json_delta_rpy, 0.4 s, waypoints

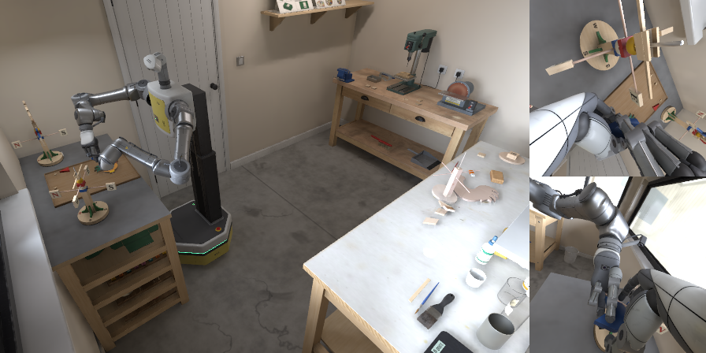R 548 97 1155, -6 12 -99, 46 89 7, 42, tips 12 10 131, 16 90 131, 7 47 79, -11 44 70. L 534 95 1149, -12 -99 0, -18 2 98, 7, tips 17 -40 134, 25 -64 135, 7 -63 136, -11 -47 60. Base. Camera 796 1778 2081, -53 -61 -59, -76 65 0

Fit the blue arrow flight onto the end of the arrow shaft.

{"right": {"position": {"x": 7.2, "y": -5.3, "z": 18.0}, "grip": 0.40, "thumb": {"thumb_x": -0.4, "thumb_y": 0.1, "thumb_z": -0.2}, "index": {"index_x": -0.2, "index_y": -0.1, "index_z": -0.1}, "middle": {"middle_x": 0.0, "middle_y": -0.1, "middle_z": 0.4}, "ring": {"ring_x": 0.0, "ring_y": 0.0, "ring_z": 0.4}}, "left": {"position": {"x": 0.0, "y": 0.3, "z": 0.1}, "grip": 0.00, "thumb": {"thumb_x": 1.0, "thumb_y": -16.0, "thumb_z": -6.0}, "index": {"index_x": -0.9, "index_y": 8.7, "index_z": -3.0}, "middle": {"middle_x": -1.0, "middle_y": 10.8, "middle_z": -4.9}, "ring": {"ring_x": 0.0, "ring_y": -0.1, "ring_z": 0.0}}}
